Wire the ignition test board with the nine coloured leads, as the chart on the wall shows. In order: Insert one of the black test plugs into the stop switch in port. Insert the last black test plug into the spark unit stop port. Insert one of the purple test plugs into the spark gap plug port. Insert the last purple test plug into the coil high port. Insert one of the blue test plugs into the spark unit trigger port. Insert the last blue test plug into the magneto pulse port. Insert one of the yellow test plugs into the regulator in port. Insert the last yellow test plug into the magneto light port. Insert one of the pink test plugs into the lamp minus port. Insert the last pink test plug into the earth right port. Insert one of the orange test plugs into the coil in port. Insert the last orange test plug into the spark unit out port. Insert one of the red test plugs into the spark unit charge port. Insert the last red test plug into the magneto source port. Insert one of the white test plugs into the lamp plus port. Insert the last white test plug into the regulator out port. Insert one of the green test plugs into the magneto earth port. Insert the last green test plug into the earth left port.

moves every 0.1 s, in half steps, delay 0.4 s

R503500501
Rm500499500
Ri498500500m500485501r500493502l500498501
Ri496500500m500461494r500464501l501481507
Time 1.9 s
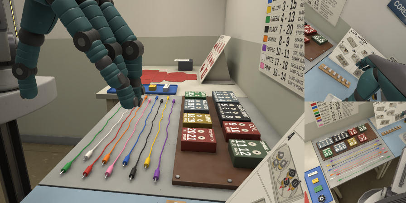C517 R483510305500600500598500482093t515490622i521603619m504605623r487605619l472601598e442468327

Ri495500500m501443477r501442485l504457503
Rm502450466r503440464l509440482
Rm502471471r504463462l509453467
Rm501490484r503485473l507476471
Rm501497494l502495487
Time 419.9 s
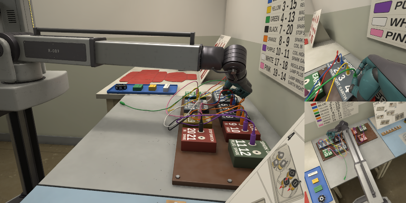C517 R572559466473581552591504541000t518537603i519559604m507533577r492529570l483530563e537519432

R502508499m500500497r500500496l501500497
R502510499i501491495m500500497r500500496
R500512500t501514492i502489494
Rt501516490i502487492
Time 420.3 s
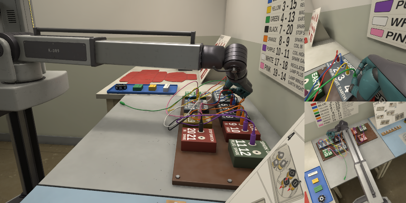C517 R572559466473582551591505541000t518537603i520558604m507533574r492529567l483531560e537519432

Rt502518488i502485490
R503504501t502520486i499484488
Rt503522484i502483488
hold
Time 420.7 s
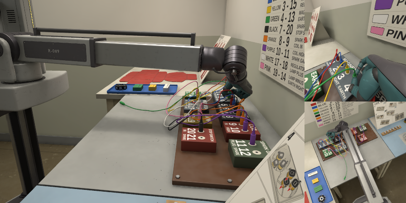C517 R572561466473582551591505541000t518537604i523558604m507533570r492529564l483530557e537520432

Rt502522483
Ri504485490
Rt501518488i502488493
R502500499t500506497i501496498r500500499l500501500
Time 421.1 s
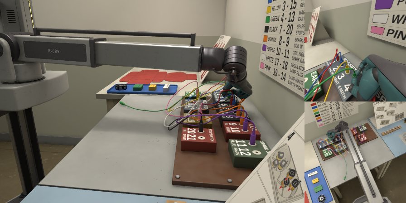C517 R572561466473582551591505541000t519537604i519556603m507532570r492529564l483530557e537520432

R499498498t500499500i499500500r500500501l500500501
R499498498i499500500r500500501l500499500
Rt501499500i500500499r499500500l500499500
Rt500499500i500501500r500500499
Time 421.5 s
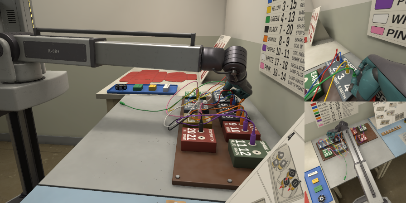C517 R572561466473582551591505541000t519537605i520557603m507532570r492529564l483530557e537520432

Rt500497499i500503500
Rt499493499i499506501m500500504r500500503l501500502
Ri499506501m500500507r499501506l500501508
Rt499498500i499503501m500502511
Rt499502500m500502507l500501505
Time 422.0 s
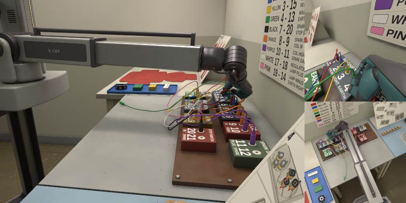C517 R572560466473582551591505541000t519535605i519559603m507532570r492529564l482530557e537520432

R499500503497500503500t499502500m500501505r500501503l500502507
R499500507495500504500t499502500i500499500m499503507r500501507l500502507
R500500504495500502500t500505500i501495500
hold
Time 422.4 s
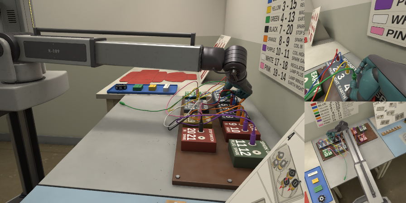C517 R572560466473582551591505541005t518529604i518565605m507533579r492530571l482530563e537520432

R500500500i501495499
Ri501495498
Rt500498499i500499499
Rt501506495i501492495m500499498r500500498l501500499
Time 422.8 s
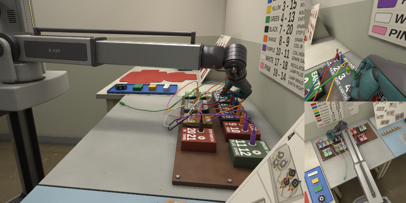C517 R572560467471583548591508541001t517533604i519562605m506536586r492531577l482532570e538519434

Rt502514491i503486490m500498496r500499496l501499496
Rt502519488i504482486m500498496r500499496l502499496
Rt502518489i504484488m500498496r500499496l502499496
R502500499t502521487i504482487m500498496r500499496l502500496
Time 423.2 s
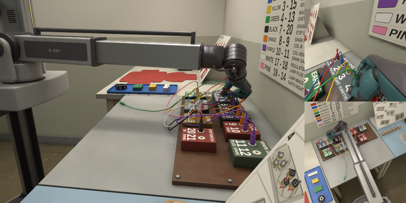C517 R572561467471583548591508541000t518534604i519559604m506537587r492531578l482532570e538519434

Rm501498496r500499496l501500496
R502502499m501499496r500499496l501499496
R502502499i504482486m500499496r500499496l500499496
Rt502520485m500499496r500499496
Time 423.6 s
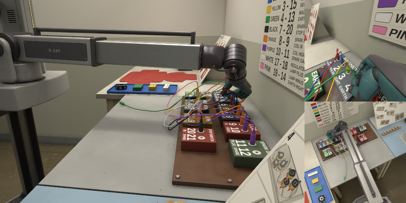C517 R572561467471583548591508541000t518536604i519557603m506534582r492530574l483531565e538519434

Rm500499496r500499496l500500498
R502508499502500505500m500499496r500500496l501501498
R502514499504500509500
R500520500m500500497r500500497
R500522500
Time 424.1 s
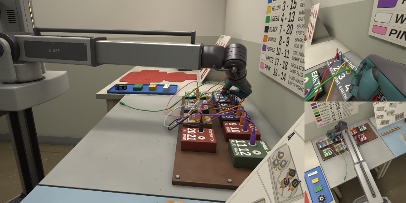C517 R572560467471583548591508540000t518536604i519557603m507532576r492529568l483530559e538519434

R500520500499500503500
Rm500501498r499501498
hold
hold
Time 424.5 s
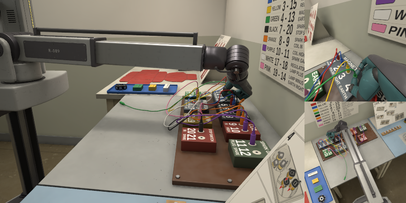C517 R572561467468581549591511541000t519537604i519557603m507531572r492528565l484531557e539520433

R498508501t501518487i503484489
R498504501t501516488i503485490
R497498499t501515489i503486491
R497494499t500514490i502487492
hold
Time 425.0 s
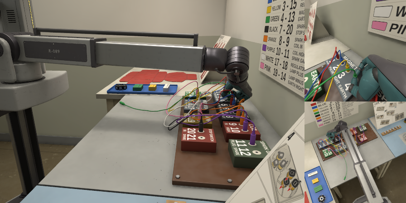C517 R572562467468581549591512540000t519537604i519557603m507533570r492529565l483531557e540521433

R499496498t501513491
hold
Rt502512491
hold
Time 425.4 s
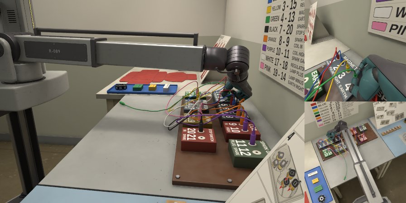C517 R572562467467581549591512540000t518537604i520557604m507533570r492529565l483531557e539520434

Ri502487492
Rt501506496i500493496r500500499l500500501
R499500498t500500501i501500500r501500500l501500500
Rt500499500i501500500r499500500l501500500
Ri501500500r499500500l501500500
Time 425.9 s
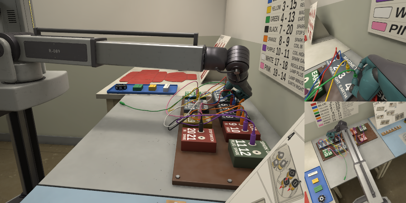C517 R572562467467581549591512540000t517537604i520558604m507533570r492529565l483531557e540520433

Rt500499500i501500500l499500500
Rt500498500i500501500l500500501
Rt500495500i500505500m500500501
Rt500493500i499507500m500501508r500501505l500500505
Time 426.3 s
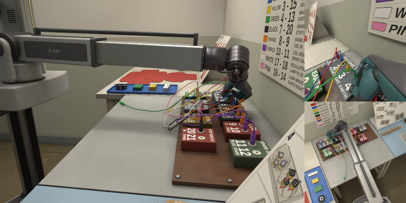C517 R572562466467581549591512541000t517536605i520559605m507533570r492529565l484531556e540520433

Rt500496500i498506500m500502509r500501506l500500509
Rt500499499i498502500m500502509l500500506
R500488500i499499500m499503508r500501503l500501508
R500468500m499502507r500501503
R502450499r500501503l500501506
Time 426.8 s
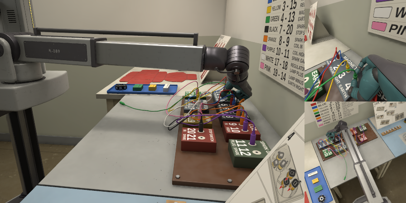C517 R572562466467581549591512541003t517531605i520564605m507533572r492529567l483531558e539520433

R501436497r500501503l500501502
R499434498m500500502r500500502l500501502
R497438499r500500502l500501502
R500454500
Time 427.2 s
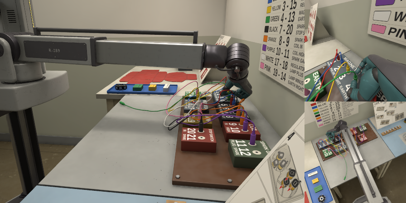C517 R572559467467581549591512540006t517530604i518566605m506536583r492531574l482531567e539517434

R500480500
hold
hold
hold
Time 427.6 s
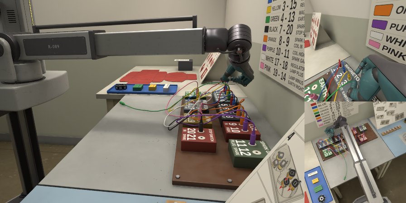C517 R572545466467581549591512540006t517530604i518565605m506536586r492531578l482532570e539505433

hold
B497501500
B486504500
B471509500
B459513500
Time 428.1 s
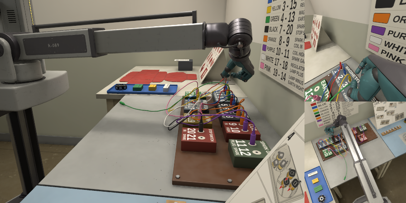C517 R572543467467581549591512540006t517530604i518565605m506536587r492531578l482532570e539503434

B451516500
B448516499
B450515499
B457513500
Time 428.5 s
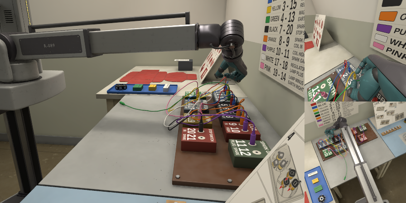C517 R564543471467581549591513541006t517530604i518565605m506536587r492531578l482532570e534503437

B470510500
B484505500
hold
hold
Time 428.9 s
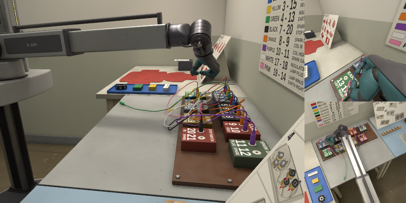C517 R543542481467581549591512540006t517530604i518565605m506536587r492531578l482532570e514503447

hold
hold
hold
hold
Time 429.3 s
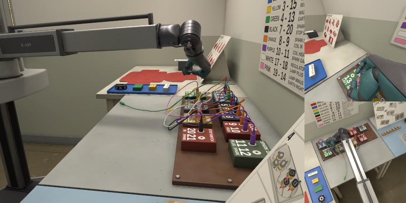C517 R538543484467581549591512540006t517530604i518565605m506536587r492531578l482532570e506503451

R476508500499498498500
R448514502498496495500
R427520505495494494500
R412526505495492494500
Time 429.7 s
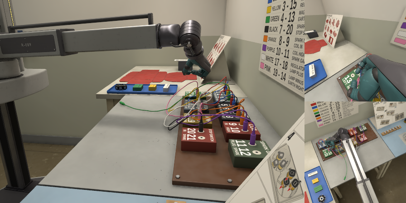C517 R538543484467581549591512540006t517530604i518565605m506536587r492531578l482532570e506503451

R404532507494492492500
R401534506494492492500
R400536508495490494500
R400536508495490494500
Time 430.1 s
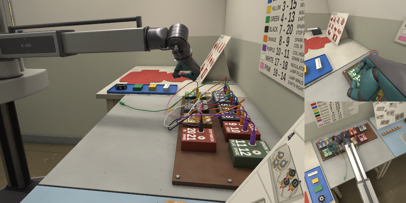C517 R526546485469583546590510543006t517530604i518565605m506536587r492531578l482532570e496505453

R400536508492490493500
R401534510492490493500
R400536508495490494500
R404536507495492494500
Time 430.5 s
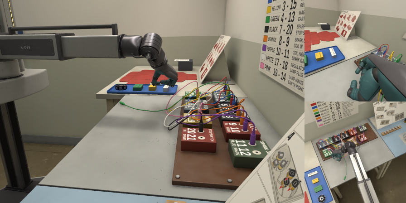C517 R504554486472587540587506548006t517530604i518565605m506536587r492531578l482532570e474511456

R414530504493492494500
R425526504496492495500
R440522503497494497500
R457516502497496497500
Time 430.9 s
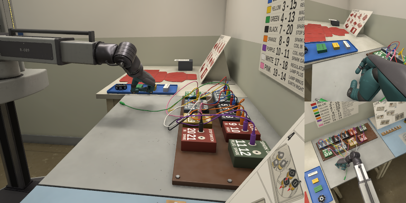C517 R482563488475591535584502554006t517530604i518565605m506536587r492531578l482532570e452517459

R478508501
hold
hold
R502522499501500502500
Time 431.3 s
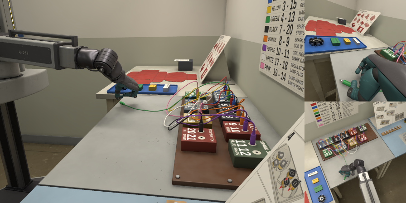C517 R467568489478593530582501557006t517530604i518565605m506536587r492531578l482532570e435521462

R502544499503500503500
R502546499
R502538499
R502520499
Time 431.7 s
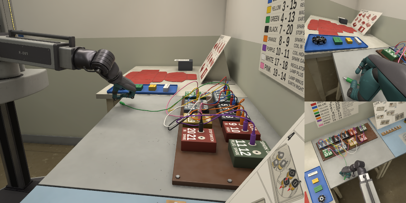C517 R465569489478593530582501558006t517530604i518565605m506536587r492531578l482532570e432522463

Rt500501501i499499501
Rt500504501i500497501
hold
Rt499504502i500497502
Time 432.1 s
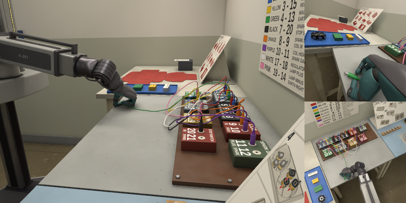C517 R466576489477592532582500558005t518530602i519564603m506536587r492531578l482532570e433528462

R500512500i500497501
Ri500497501
Rt498499502i499501502
Rt499501500i500499500m500500499r500500498l501500499
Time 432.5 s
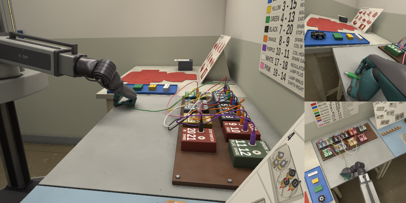C517 R466577489477592531582500558000t519533602i519561602m506536587r492531578l482532570e433529462

Rt499504499i501496498m500498496r500499496l501499496
Rt499506499i501494498l502499496
Rt499504499m500498496r500499496l502499496
R500504500t498505499i500493498m501498496r500499496l502500496
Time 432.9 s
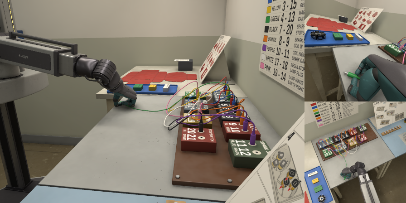C517 R466577489477592531582501558000t519535602i519558603m506536587r492531578l482532570e433529462

R500496500i501493498m501499496r500499496l501499496
R501488502m500499496r500499496l501499496
R500480500t499505497i501493496m500499496r500499496l500499496
R502474499t500503497i501495497m500499496r500499496
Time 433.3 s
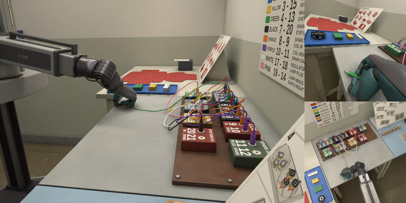C517 R466577489477592531582501558000t520537602i519558602m506534582r492530574l483531565e433529462

R502474499t500501498i501497498m500499496r500499496
R502484499m500500497r500500496l500501499
Rl500501500
R501500497m500501499
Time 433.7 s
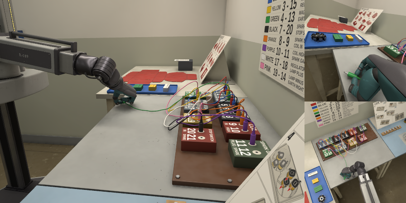C517 R465574489477592531582501558000t518537604i519558603m507532577r492529569l484530560e432527462

hold
R503500501
R515496509492502497500
R529492515482504495500
R542488520476508491500
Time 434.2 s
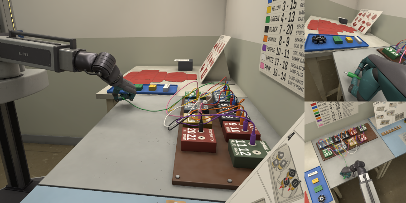C517 R466571489477592531582501558000t519536603i520558603m507532573r492529566l483531558e433524462

R553486520471510489500
R559484519466510489500t500502498i500496498m500500499r499501498
R564484519466510487500t500503498i501495498m500500498r499500497l501500500
R567484516465512485500t500504497i501494497l501500499
